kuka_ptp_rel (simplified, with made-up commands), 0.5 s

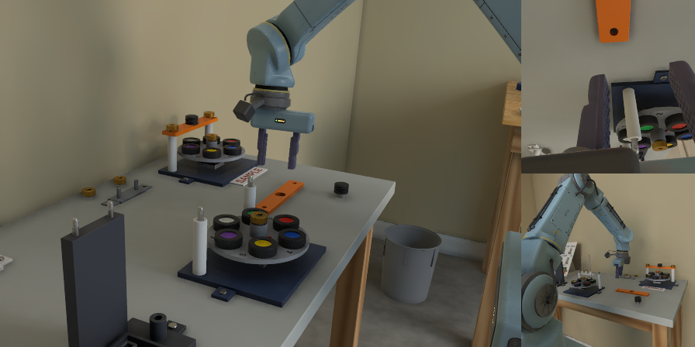R joints -18 37 -21 97 10 61 46, 585 57 95, -2 14 -99, -98 -18 0, 42. Torso joints 506. Base. Camera 224 867 367, 39 -86 -32, -90 -43 5

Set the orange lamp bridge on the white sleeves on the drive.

PTP_REL {A1 0.63, A2 6.51, A3 -4.43, A4 1.17, A5 2.53, A6 -9.61, A7 6.61}
